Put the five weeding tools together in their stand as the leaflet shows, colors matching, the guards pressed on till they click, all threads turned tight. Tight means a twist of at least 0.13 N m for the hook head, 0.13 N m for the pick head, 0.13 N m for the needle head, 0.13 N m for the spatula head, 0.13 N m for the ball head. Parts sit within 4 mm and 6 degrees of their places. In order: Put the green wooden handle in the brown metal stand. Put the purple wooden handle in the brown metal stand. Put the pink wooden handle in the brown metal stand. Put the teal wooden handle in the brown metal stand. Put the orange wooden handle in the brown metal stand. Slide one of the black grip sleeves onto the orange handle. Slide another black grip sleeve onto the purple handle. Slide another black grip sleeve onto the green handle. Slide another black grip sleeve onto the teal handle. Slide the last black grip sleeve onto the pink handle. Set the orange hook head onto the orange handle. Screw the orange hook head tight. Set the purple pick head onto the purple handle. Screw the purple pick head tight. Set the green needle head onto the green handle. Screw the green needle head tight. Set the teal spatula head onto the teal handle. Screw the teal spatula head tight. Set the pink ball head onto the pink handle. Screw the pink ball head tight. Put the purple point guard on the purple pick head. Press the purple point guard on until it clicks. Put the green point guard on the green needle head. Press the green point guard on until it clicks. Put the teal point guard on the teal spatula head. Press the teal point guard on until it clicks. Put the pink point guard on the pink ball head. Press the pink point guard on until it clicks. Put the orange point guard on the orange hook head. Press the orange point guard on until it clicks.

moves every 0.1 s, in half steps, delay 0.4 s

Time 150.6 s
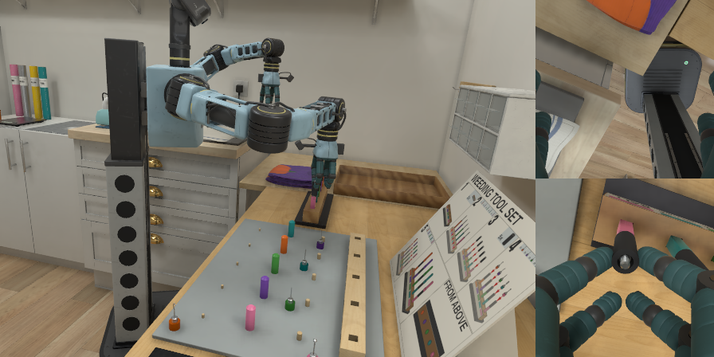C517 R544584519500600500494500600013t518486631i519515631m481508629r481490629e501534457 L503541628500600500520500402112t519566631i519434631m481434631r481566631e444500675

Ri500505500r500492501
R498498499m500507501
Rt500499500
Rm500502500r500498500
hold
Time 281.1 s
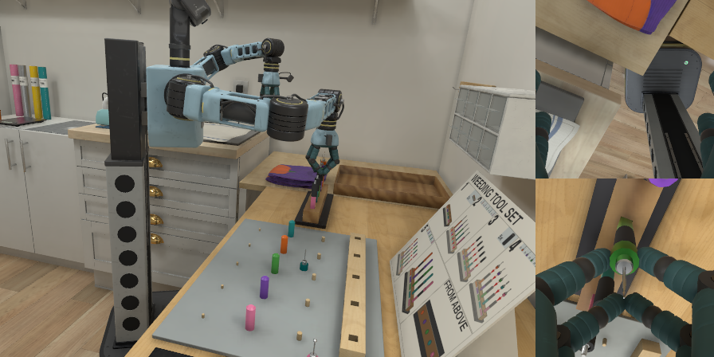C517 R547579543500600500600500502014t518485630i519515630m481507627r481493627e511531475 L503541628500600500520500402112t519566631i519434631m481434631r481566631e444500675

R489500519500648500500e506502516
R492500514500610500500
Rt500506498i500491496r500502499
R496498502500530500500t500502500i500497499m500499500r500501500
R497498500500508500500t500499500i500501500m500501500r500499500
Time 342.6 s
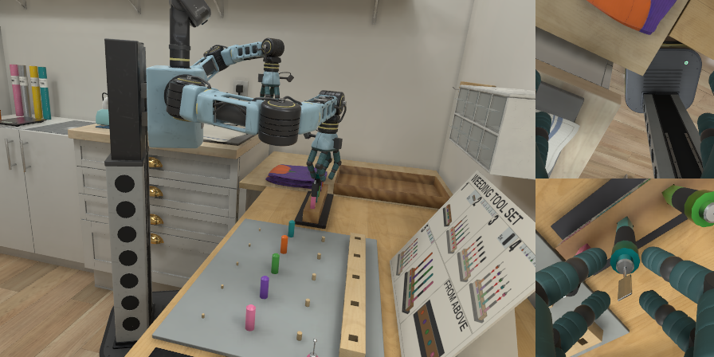C517 R546580530500600500567500574021t519481631i519518631m481518631r481482631e506531465 L503541628500600500520500402112t519566631i519434631m481434631r481566631e444500675

R488498489500592500500t500507497i500487495m500489496r500511496
R482498487500628500500i500488495
R478498489500646500500t500508498i500487495m500494498r500506498
R474498491500650500500
R475498497500652500500e494502491
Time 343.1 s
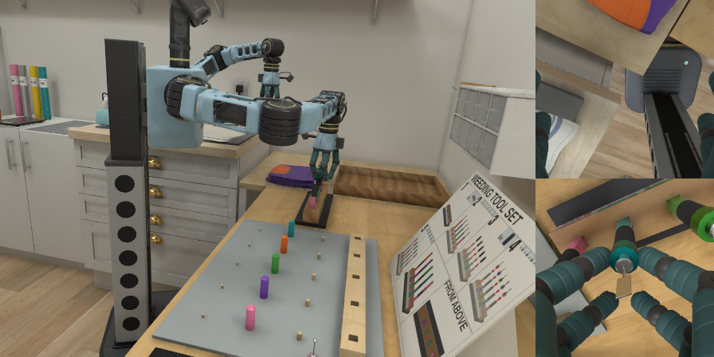C517 R547580530500600500564500577014t519485630i519515631m481511629r481489629e507532465 L503541628500600500520500402112t519566631i519434631m481434631r481566631e444500675

R474500501500654500500e496502495
R475500507500654500500t500506498i500488496m500497499r500503499e500498500
R477500511500654500500i500489496m500498499r500502499
R479500515500654500500i500490497m500499500
R484500518500654500500t500505498r500501500
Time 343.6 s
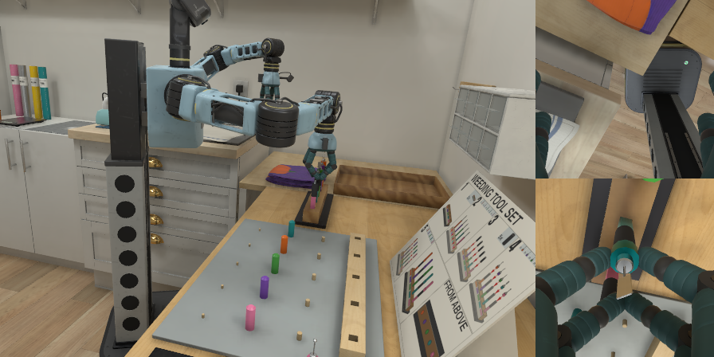C517 R543580529500600500600500491014t519485631i519515631m481506628r481493628e505532463 L503541628500600500520500402112t519566631i519434631m481434631r481566631e444500675

R489500519500646500500i500491497m500499500
R492500514500608500500m500499500
R496500509500564500500t500504499i500494498r500501500
R496498505500530500500t500501500i500498500m500500499r500500499
R499498502500516500500t500499500i500501500m500501500r500499500
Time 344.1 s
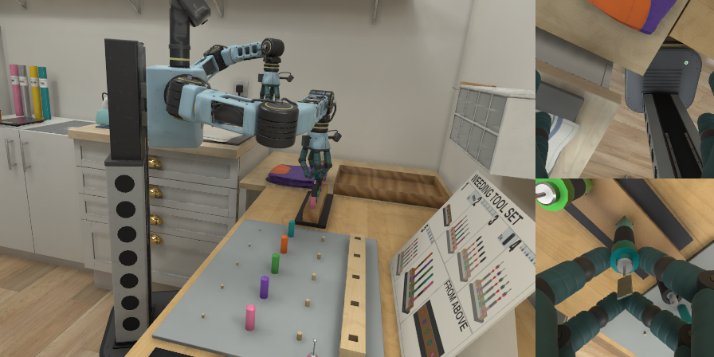C517 R539580531500600500543500410014t519485631i519515631m481507628r481493628e505532463 L503541628500600500520500402112t519566631i519434631m481434631r481566631e444500675

Rt500497500i500503500m500503500r500497500
R498500499t500495500i500505500m500505501r500495501
Rm500504500r500496500
Rt500499500i500502500m500507501r500494501
Rm500507502r500493502
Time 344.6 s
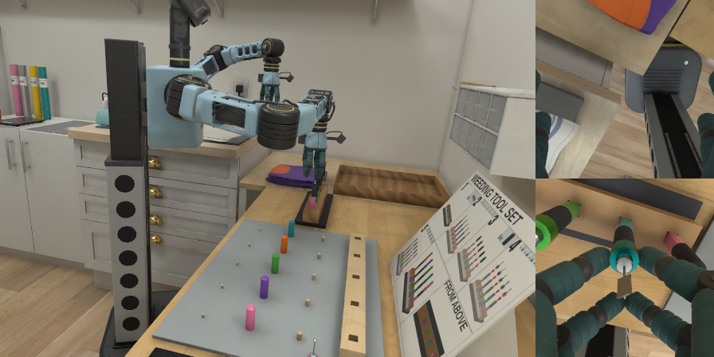C517 R539580533500600500505500400017t519483631i519516631m481508628r481492628e506533464 L503541628500600500520500402112t519566631i519434631m481434631r481566631e444500675

Rm500507502r500493502
R498498499500492500500t500499500
R500498493500452500500t500499500m500503501r500497501e497490493
R502498487500406500500
R507500480501370498500
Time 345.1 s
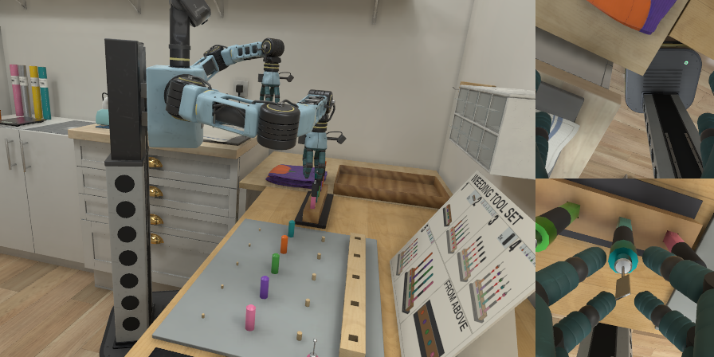C517 R539580533500600500504500400024t519480631i519520631m481516630r481484630e506533464 L503541628500600500520500402112t519566631i519434631m481434631r481566631e444500675

R510500480500352500500m500501500r500499500
R514500481500346500500
R517498483500342500500e498496496
R521498488500342500500e502492501
R522498494500342500500e504494505
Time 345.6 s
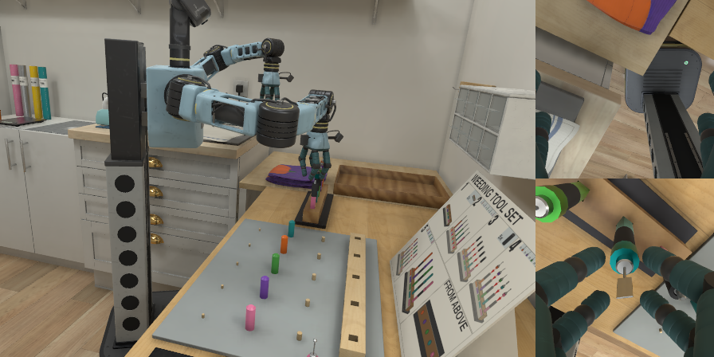C517 R539580531500600500549500413025t519479631i519520631m481520631r481480631e505532463 L503541628500600500520500402112t519566631i519434631m481434631r481566631e444500675

R522500501500342500500e509494514
R521500505500342500500e509494514
R520500510500342500500
R518498513500350500500t500505500i500494500m500495500r500505500
R510498510500392500500
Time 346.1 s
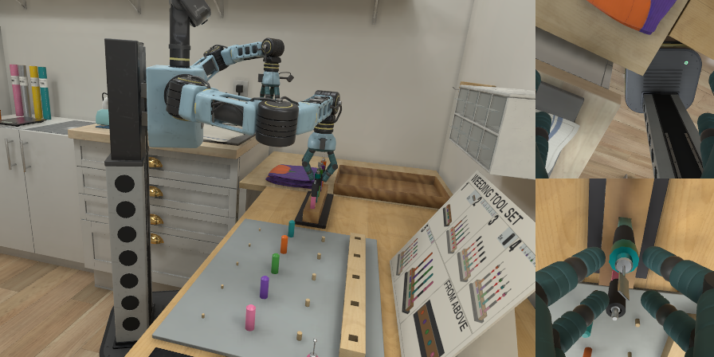C517 R543580528500600500600500500025t519479631i519520631m481520631r481480631e505532462 L503541628500600500520500402112t519566631i519434631m481434631r481566631e444500675

R504498505500442500500t500505500m500495500r500505500
Rt500502500i500496499m500497499r500503499
R497498500501504498500t500504498i500492496m500493497r500507497
R494498495501546498500t500507497i500487495m500489496r500511496
R488498489500592500500t500508497i500487495m500490496r500510496
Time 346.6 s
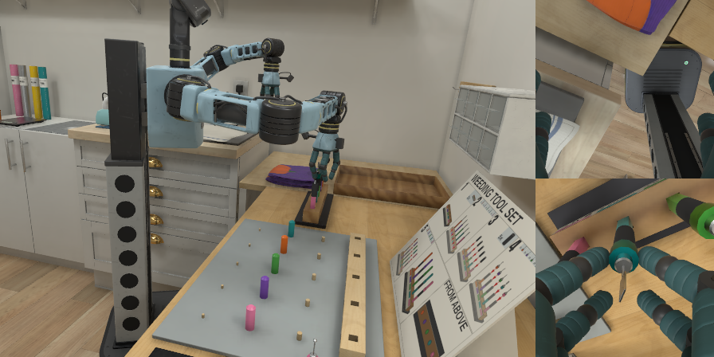C517 R547580530500600500558500581017t519483631i519516632m481517631r481483631e507531465 L503541628500600500520500402112t519566631i519434631m481434631r481566631e444500675

R482500487500628500500t500508497i500487495m500492497r500507497e492500487
R477500488500646500500
R476500492500652500500t500508497
R474500496500654500500
R474500501500654500500
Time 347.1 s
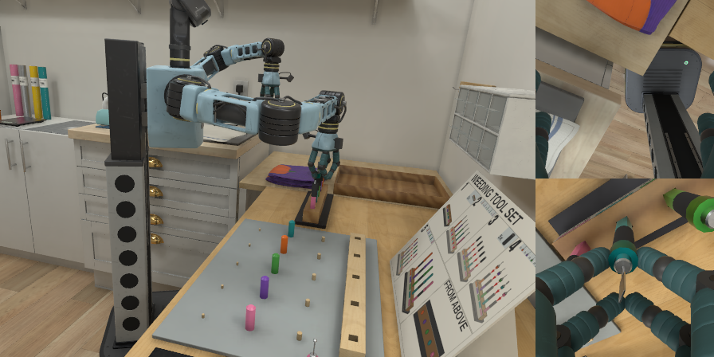C517 R546580530500600500575500566014t519484630i519514631m481507628r481493628e506531465 L503541628500600500520500402112t519566631i519434631m481434631r481566631e444500675

R475498507500654500500e498500496
R477498511500654500500
R481498516500654500500
R484500518500654500500
R488500521500646500500
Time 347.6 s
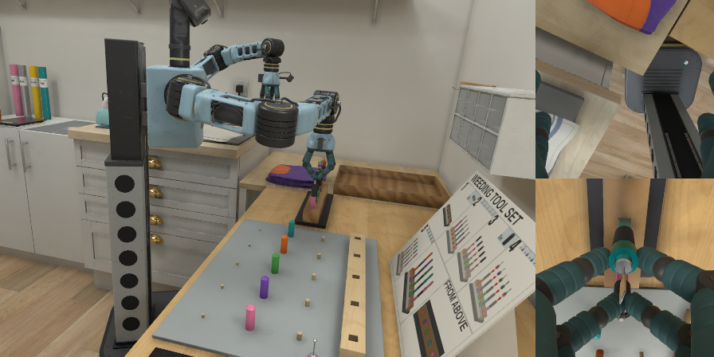C517 R542580529500600500596500471013t519485630i519514631m481506628r481493628e505532462 L503541628500600500520500402112t519566631i519434631m481434631r481566631e444500675

R492500514500608500500
Rt500506498i500490496m500497499r500503499
R498498503500530500500t500502500i500497499m500499500r500501500
R497498500500508500500t500499500i500501500m500501500r500499500
R500498493500462500500t500497500i500503500m500503500r500497500e498494496
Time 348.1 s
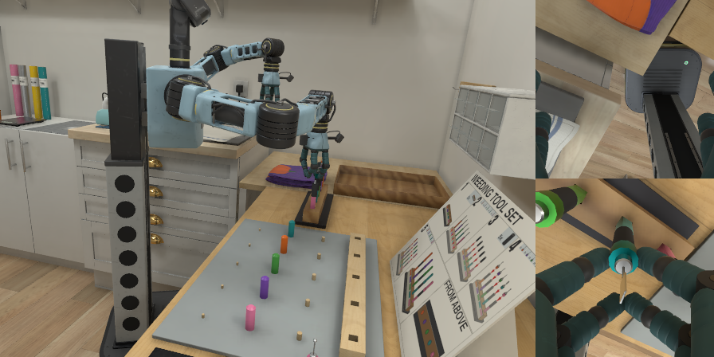C517 R539580532500600500525500403013t519485630i519514631m481506628r481493628e505533463 L503541628500600500520500402112t519566631i519434631m481434631r481566631e444500675

R502500487500412500500t500496500i500504500m500504500r500496500
R507500480500370500500
R510500480500352500500t500499500m500507501r500494501
R514500481500344500500i500502500m500508502r500493502e496494492
R519498484500342500500m500508502r500493502e500492497
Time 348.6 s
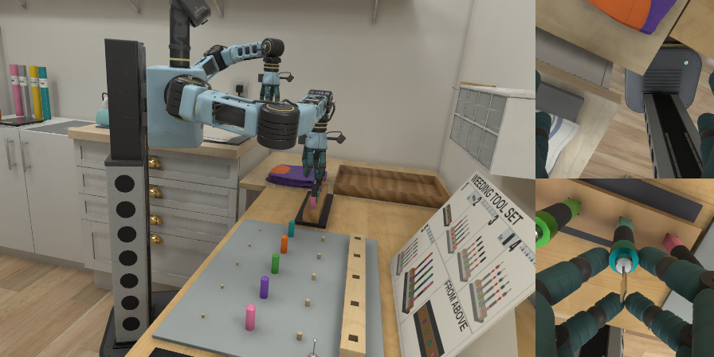C517 R539580532500600500515500401018t518482631i519517631m481508628r481491628e506533464 L503541628500600500520500402112t519566631i519434631m481434631r481566631e444500675

R520498490500342500500t500499500r500494502e502494501
R522498494500342500500m500504501e504496505
R522498501500342500500m500502501e506498509
R522500504500342500500e509496514
R520500510500342500500e512496518
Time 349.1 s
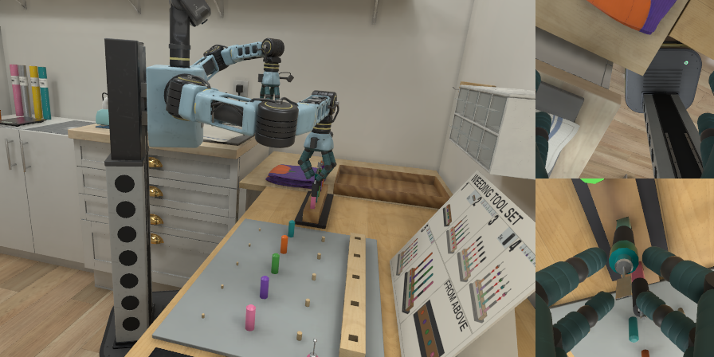C517 R541580529500600500591500459024t518480631i519520631m481518630r481483630e505532462 L503541628500600500520500402112t519566631i519434631m481434631r481566631e444500675

R518500513500350500500t500504500i500495500m500496500r500504500e512494518
R512498511500394500500e510498517
R504498505t500504500i500495500m500496500
R499498502500480500500t500504500i500497500m500496500r500503500
R496498499500504500500t500502499i500495498m500496499r500504499
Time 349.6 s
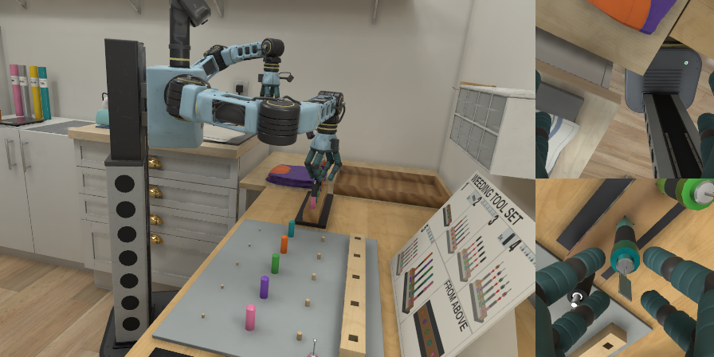C517 R546580529500600500580500560025t518479631i519520631m481520631r481480631e506531464 L503541628500600500520500402112t519566631i519434631m481434631r481566631e444500675

R492498494500546500500t500505498i500490496m500492497r500508497
R487500491500592500500t500507497i500487494m500489495r500511495
R482500487500628500500i500488495m500491496r500509496
R478498489501646498500t500508498i500488496r500506498e490498483
R476498492501650498500m500497499
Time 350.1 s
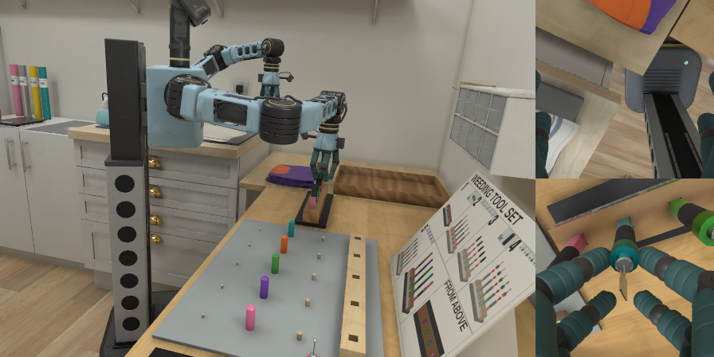C517 R547580530500600500556500583015t518484631i519515631m481514630r481486630e507531466 L503541628500600500520500402112t519566631i519434631m481434631r481566631e444500675

R475498497500652500500
R474500501500654500500i500487495r500503499
R476500505500654500500
R477500511500654500500
R481500516500654500500e506500509
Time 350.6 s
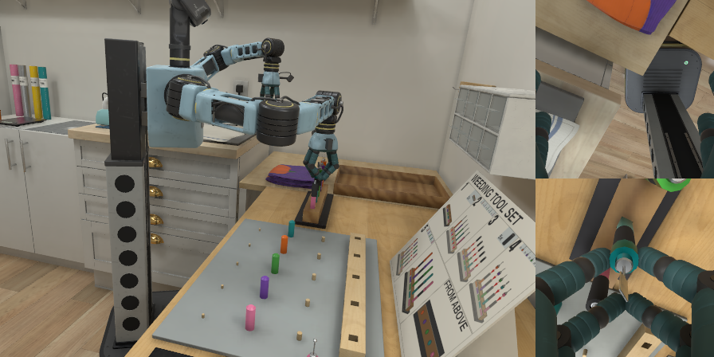C517 R544580529500600500599500512014t518485630i519515631m481507627r481494627e505531463 L503541628500600500520500402112t519566631i519434631m481434631r481566631e444500675

R484498518500654500500t500506497i500488495r500502499
R489498519500646500500
R492498514500608500500
R496498509500564500500t500505498i500491497m500498499
R496498505500530500500t500502500i500497499m500499500r500501500
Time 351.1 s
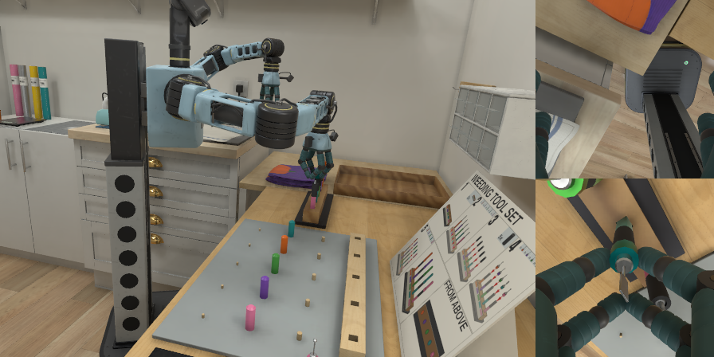C517 R540580530500600500561500421014t518485631i519515631m481507628r481494627e505533462 L503541628500600500520500402112t519566631i519434631m481434631r481566631e444500675

R497498500500516500500t500499500i500501500m500501500r500499500
R497498500t500497500i500503500m500503500r500497500
Rt500496500i500504500m500504500r500496500
hold
Rt500499500m500506501r500493501
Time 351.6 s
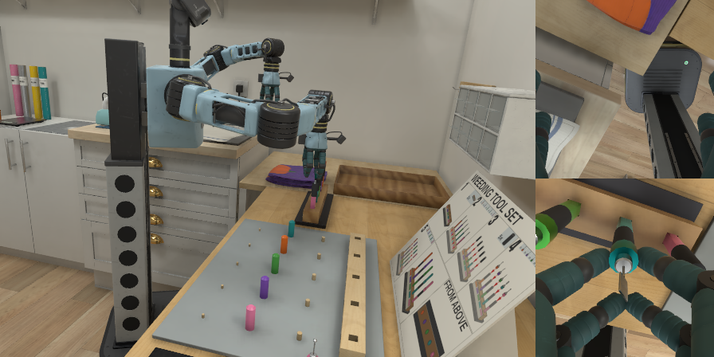C517 R539580533500600500507500400015t518484630i519515631m481507628r481493628e506533464 L503541628500600500520500402112t519566631i519434631m481434631r481566631e444500675

R498500499i500502500m500507502r500492502
Rm500507502r500492502
R498500499501492498500m500506502r500494502
R500500493500452500500t500499500
R503498485500406500500t500499501r500498501
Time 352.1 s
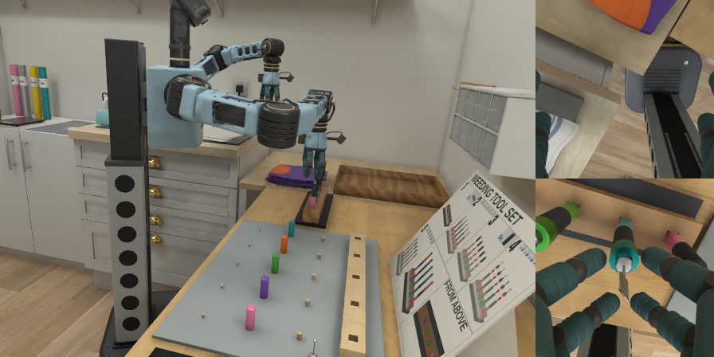C517 R539580533500600500504500400023t518480630i519519631m481513628r481487628e506533464 L503541628500600500520500402112t519566631i519434631m481434631r481566631e444500675

R507498480500370500500e494492488
R511498478500352500500
R514500481500346500500
R516500484500342500500
R520500490500342500500
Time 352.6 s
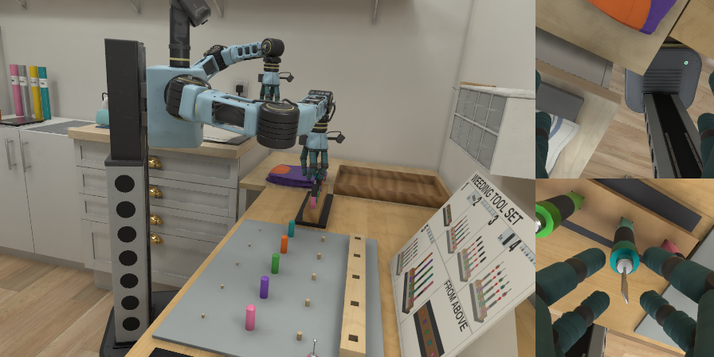C517 R539580532500600500531500405025t518479631i519520631m481520631r481480631e506533464 L503541628500600500520500402112t519566631i519434631m481434631r481566631e444500675

R521498495500340500500e504496505
R523498499500342500500e507490510
R522498504500342500500
R520498510500342500500
R517500514500350500500t501506499i500495500m500496500r500504500
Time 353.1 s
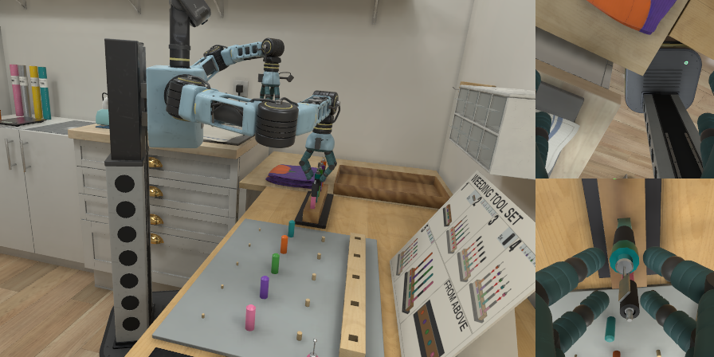C517 R542580529500600500598500479025t518479631i519520631m481520631r481480631e505532462 L503541628500600500520500402112t519566631i519434631m481434631r481566631e444500675

R512500511500392500500
R504500505500442500500t500505500r500504500
Rt500501500i500499500m500499500r500501500
R497498498500504500500t500503499i500494498m500495499r500505499
R492498494501546498500t500506498i500489496m500491497r500510497
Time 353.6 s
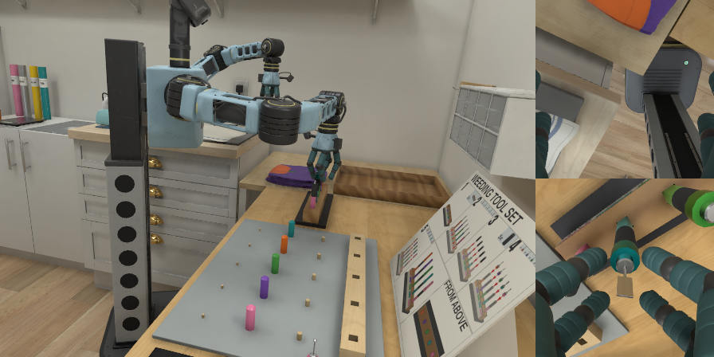C517 R547580530500600500567500574020t519482631i519518631m481518631r481481631e506531465 L503541628500600500520500402112t519566631i519434631m481434631r481566631e444500675

R488498489500592500500t500507497i500487495m500489496r500511496
R482500487500628500500t500507497e490498483
R478500489500646500500t500509497i500487496m500494498r500506498
R476498492500652500500
R475498497500654500500
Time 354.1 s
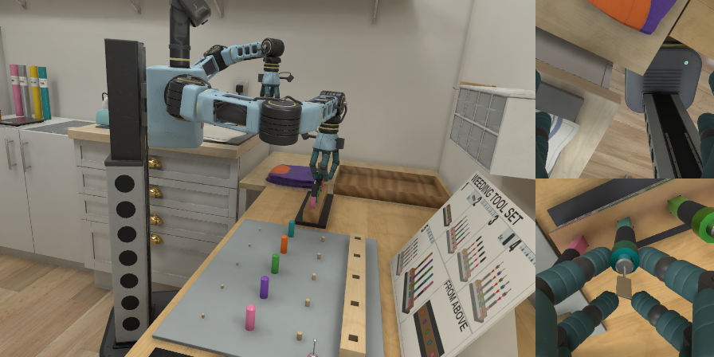C517 R547580530500600500563500577014t519485631i519515631m481511629r481489629e507531465 L503541628500600500520500402112t519566631i519434631m481434631r481566631e444500675

R474498501500654500500
R475500507500654500500t500507498i500488495m500498499r500502499e500500500
R477500511500654500500t500506498i500489496m500499500r500501500
R479500515500654500500i500490496m500501500r500500499
R484500518500654500500t500505498i500491497r500499500
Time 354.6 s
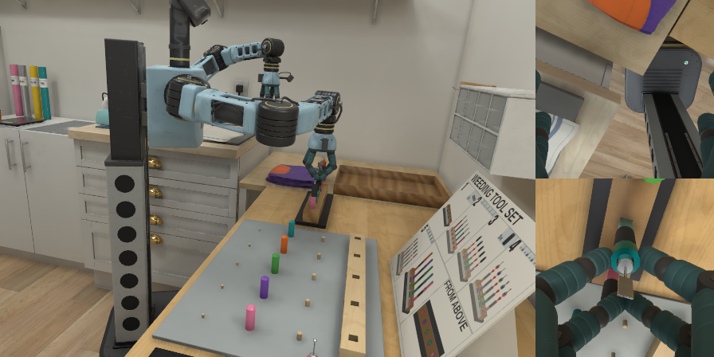C517 R543580529500600500600500491014t519486630i519515631m481507628r481494628e505532463 L503541628500600500520500402112t519566631i519434631m481434631r481566631e444500675

R489500519500646500500i500492497m500501500
R492500514500608500500
R496500509500564500500t500505499i500493498m500499500
R498498503500530500500t500502500i500498499m500499500
R497498500500508500500t500499500i500501500m500501500r500499500
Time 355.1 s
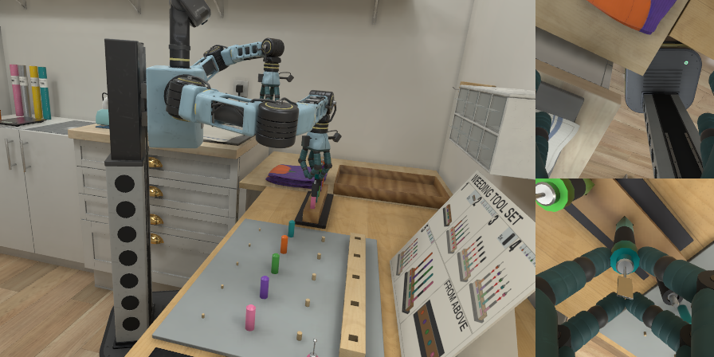C517 R539580531500600500543500410014t518485631i519515631m481508628r481493628e505532463 L503541628500600500520500402112t519566631i519434631m481434631r481566631e444500675

R500498493500462500500t500497500i500503500m500504500r500497500
R503500485500412500500t500496500i500504500m500505500r500495500e496494492
R507500480500370500500e494490488
R510500480500350500500m500506501r500494501
R514498481500344500500t500499500m500506502r500493502
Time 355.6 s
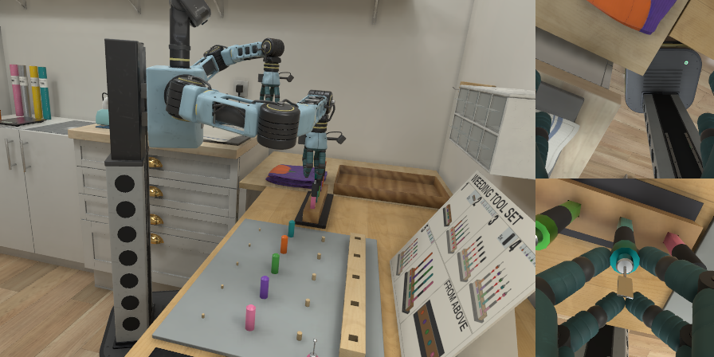C517 R539580533500600500507500400017t518484631i519517631m481508628r481492628e506533464 L503541628500600500520500402112t519566631i519434631m481434631r481566631e444500675

R516498484500342500500m500506502r500494502
R520498490500342500500m500505502r500495502
R522500494500342500500e504494505
R523500499500342500500e507490510
R522498504500342500500
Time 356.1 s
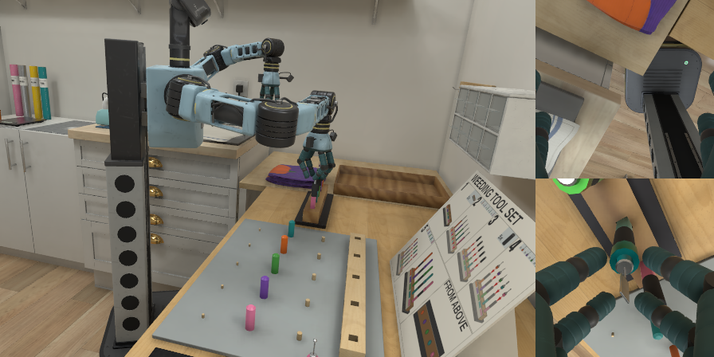C517 R541580529500600500580500441024t518480631i519520631m481516629r481484629e505532462 L503541628500600500520500402112t519566631i519434631m481434631r481566631e444500675

R520498510500342500500r500499500
R517498514500350500500t500505500i500495500m500495500r500505500
R512500511500392500500r500505500
R504500505500442500500t500505500i500495500
Rt500503499i500496499m500497499r500503499
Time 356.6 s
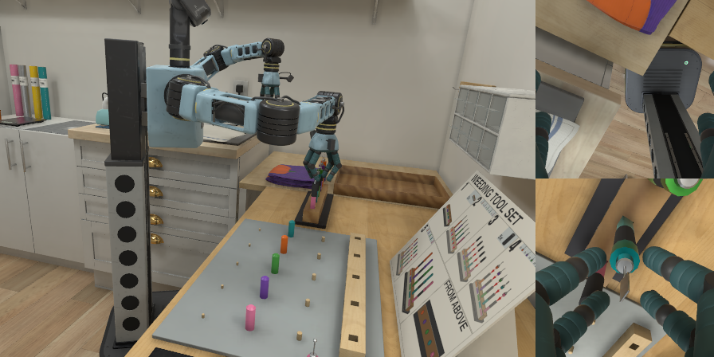C517 R545580529500600500591500542024t518480631i519520631m481520631r481480631e505531463 L503541628500600500520500402112t519566631i519434631m481434631r481566631e444500675

R497498498500504500500t500505498i500491497m500493498r500507498
R492498494501546498500t500508497i500487495m500489496r500511496
R488498489501592498500i500487495m500490496r500510496
R482500487500628500500t500509497i500487495m500493497r500507497e492502487
R478500489500646500500t500508497m500497499r500503499e492500487
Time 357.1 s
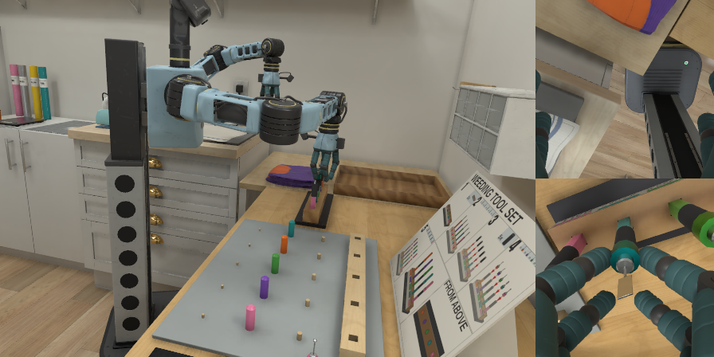C517 R547580530500600500554500584016t518485631i519516631m481515630r481485630e507531466 L503541628500600500520500402112t519566631i519434631m481434631r481566631e444500675

R476500492500652500500t500507498i500489496m500499500r500501500e492498487
R475498497500654500500t500506498i500490496e494500491
R474498501500654500500t500505498i500491497m500500501r500499500e496504495
R475500507500654500500i500492497m500501500e498506499
R477500511500654500500t500505499r500499501e502504504
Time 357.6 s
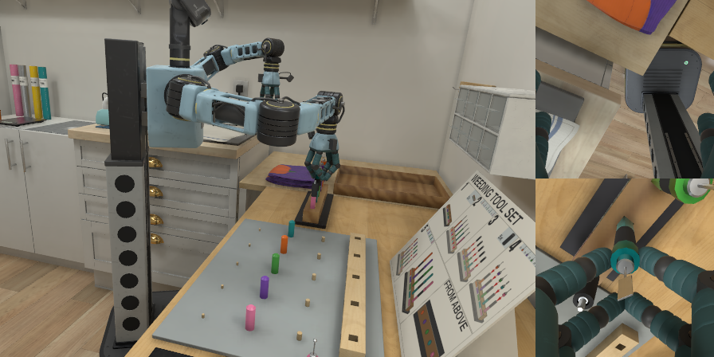C517 R545580529500600500595500532014t518486631i519515631m481507628r481493628e506532464 L503541628500600500520500402112t519566631i519434631m481434631r481566631e444500675

R479500515500654500500m500501500e502506504
R484500518500654500500e506504509
R489500519500646500500
R492500514500608500500t500504499i500493498m500501501r500499500
R496498509500564500500t500503499i500495499
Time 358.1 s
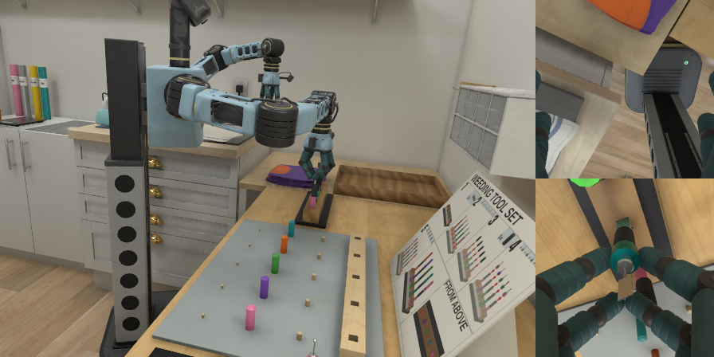C517 R540580530500600500576500435014t518485631i519515631m481508628r481492629e505532462 L503541628500600500520500402112t519566631i519434631m481434631r481566631e444500675

R498498503500530500500t500501500i500498500
R498498499500508500500t500499500i500501500m500500499
R500500493500462500500t500497500i500503499m500503499r500497500
R502500484500412500500t500495499i500505499m500505499r500495500
R507500480500370500500t500495499i500505499m500508501r500492501
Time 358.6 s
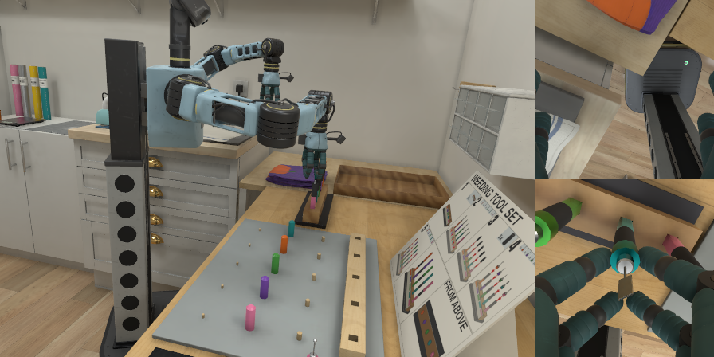C517 R539580533500600500509500400015t518485631i519516631m481509629r481491629e506533464 L503541628500600500520500402112t519566631i519434631m481434631r481566631e444500675

R510498480500352500500t500497500i500502500m500508502r500492502e494492488
R513498482500344500500m500506502e496492492
R518498486500342500500r500496501e500488497
R520500490500342500500m500503501
R522500494500342500500
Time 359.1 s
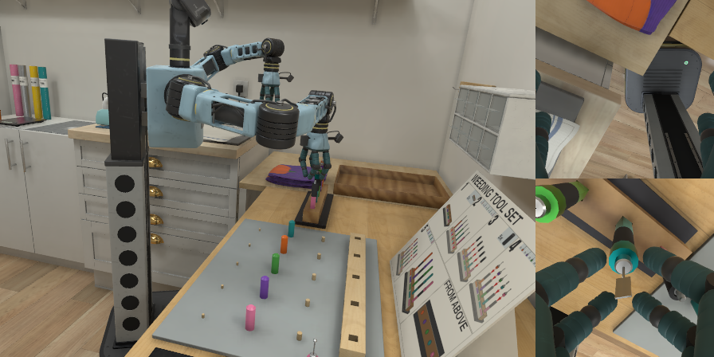C517 R539580531500600500549500413025t518479631i519521631m481515629r481485630e505533463 L503541628500600500520500402112t519566631i519434631m481434631r481566631e444500675

R523500499500342500500r500499500
R522498504500342500500
R520498510500342500500
R517498514500350500500e512492518
R512498511500388500500e508494513
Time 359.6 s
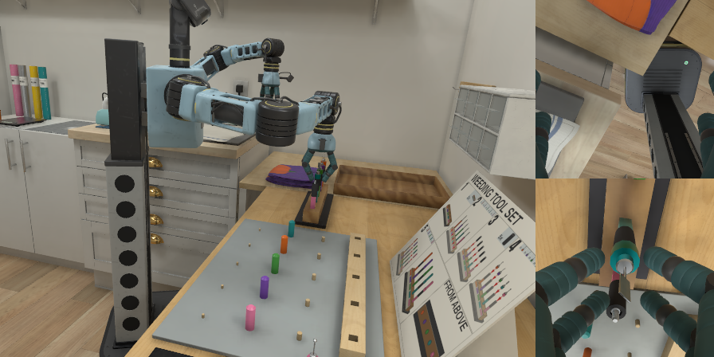C517 R543580529500600500600500500026t518479631i519521631m481520631r481480631e505531462 L503541628500600500520500402112t519566631i519434631m481434631r481566631e444500675

hold
hold
R497500500
hold
hold
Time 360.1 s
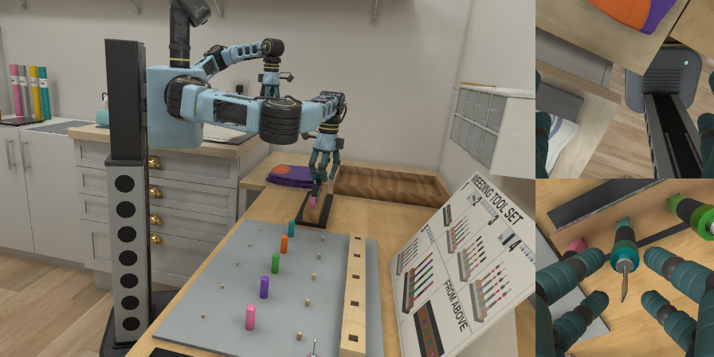C517 R547580530500600500557500582026t518479631i519521631m481520631r481480631e507531465 L503541628500600500520500402112t519566631i519434631m481434631r481566631e444500675

hold
R498500499500504500500t501505500i500496500m500496500r500505500
R498498499500506500500
R498498499500508500500t500505500i500495500m500495500r500505500
Rt500505500i500496500m500496500r500505500
Rt500505500i500495500m500496500r500504500
R496500499501508498500t500505498i500493498m500494498r500506498
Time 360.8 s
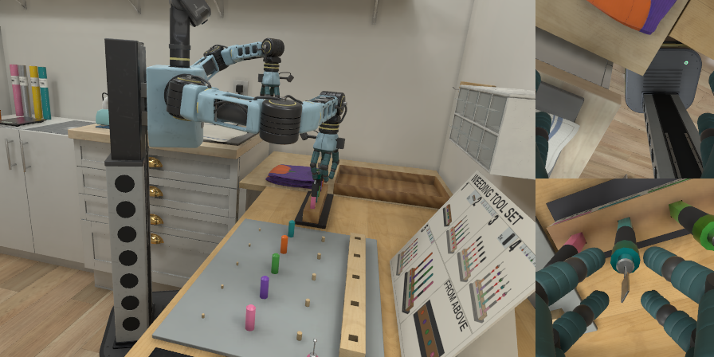C517 R547580531500600500552500585024t518480631i519520631m481520631r481480631e507531466 L503541628500600500520500402112t519566631i519434631m481434631r481566631e444500675

R492500494501548498500t500513493i500479490m500482491r500518491
R487500488500594500500t500518490i500471484m500475486r500525485
R481498486500634500500t500516493i500475487m500483491r500517491
R479498488500644500500t500515494i500476488m500486493r500514493e490498483
R483498493500612500500t500515493i500475487m500486492r500514492e492500487
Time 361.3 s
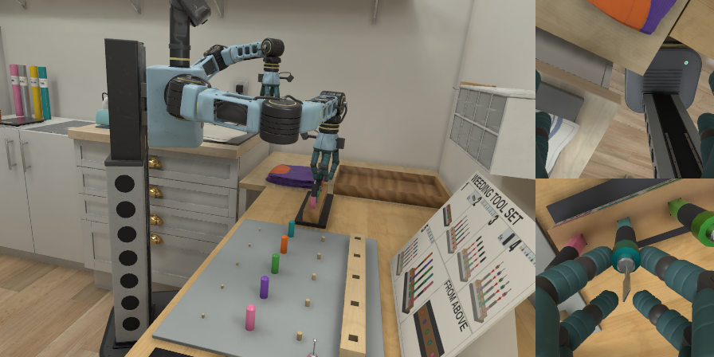C517 R547580531500600500556500583015t519486632i519517632m481513631r481488631e507531466 L503541628500600500520500402112t519566631i519434631m481434631r481566631e444500675

Re498498496
R494498498
Ri500476488
hold
hold
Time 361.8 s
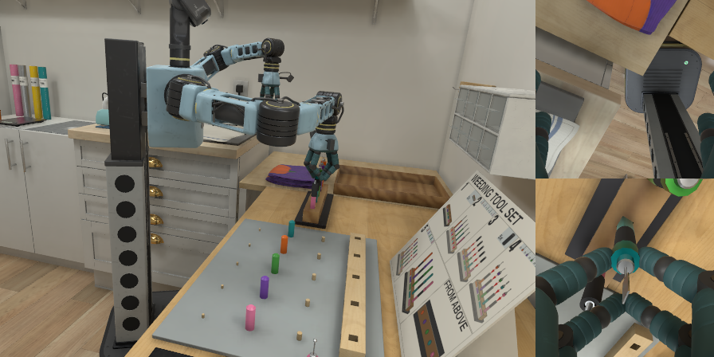C517 R544580529500600500597500524012t519486630i519515631m481506627r481495627e505531463 L503541628500600500520500402112t519566631i519434631m481434631r481566631e444500675

R493498500500538500500
R487498501500574500500
R482498502500606500500
R480498503501616498500
R481498506501620498500e500498500
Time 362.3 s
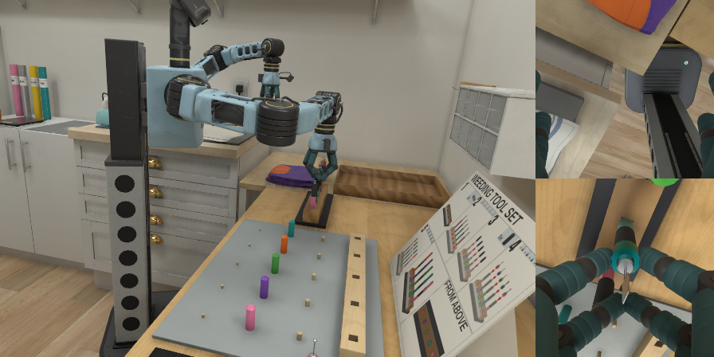C517 R544580529500600500599500512012t518486630i519515631m481506627r481495627e505531463 L503541628500600500520500402112t519566631i519434631m481434631r481566631e444500675

R483498510500620500500
R485498511500616500500
R487498511500606500500
R490498510500588500500
R493498507500566500500
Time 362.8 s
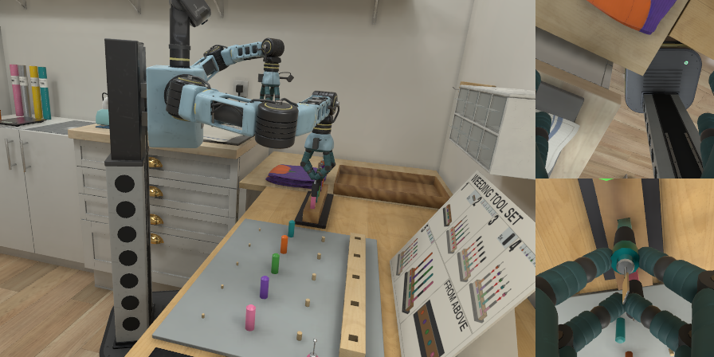C517 R541580529500600500588500453012t518486630i519515631m481506627r481495627e505532462 L503541628500600500520500402112t519566631i519434631m481434631r481566631e444500675

R495498504500542500500i499475487
hold
hold
hold
hold
